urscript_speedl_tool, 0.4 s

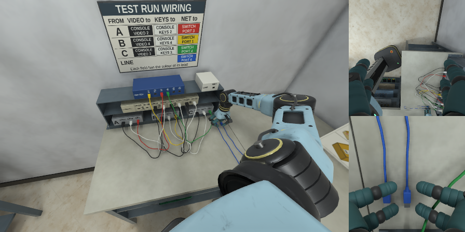R 283 620 535, 0 100 -4, -98 0 -20, 24, tips 19 -20 109, 19 20 109, -19 20 109, -19 -20 109. L -494 72 99, 0 100 0, -22 0 97, 112, tips 19 66 131, 19 -66 131, -19 -66 131, -19 66 131. Base. Head -38 45. Camera 647, 0 71 71, 100 0 0

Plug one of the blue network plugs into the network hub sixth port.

speedl(in_tool([0.001, 0.001, 0.064, 0.02, -0.01, 0.00]), a=5) # right
rq_move(213) # right
set_thumb([0.000, 0.006, -0.004]) # right
set_index([0.000, -0.010, -0.003]) # right
set_middle([0.000, -0.007, -0.003]) # right
set_ring([0.000, 0.007, -0.003]) # right
speedl(in_tool([0.000, 0.000, 0.000, 0.00, 0.00, 0.00]), a=5) # left
rq_move(0) # left
set_thumb([0.000, 0.000, 0.000]) # left
set_index([0.000, 0.000, 0.000]) # left
set_middle([0.000, 0.000, 0.000]) # left
set_ring([0.000, 0.000, 0.000]) # left
set_base([0.000, 0.000, 0.000])
set_head([0.00, 0.00])
